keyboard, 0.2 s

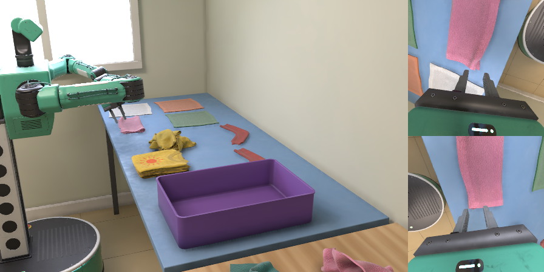R -442 664 2104, 31 95 10, 90 -32 30, 35. L -509 664 2298, 30 95 11, -89 32 -33, 35. Base. Camera 740, -1 34 94, 100 2 0

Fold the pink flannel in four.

R> d6 r4 s9 j1 L> d3 r2 s2 k1 q3 j1
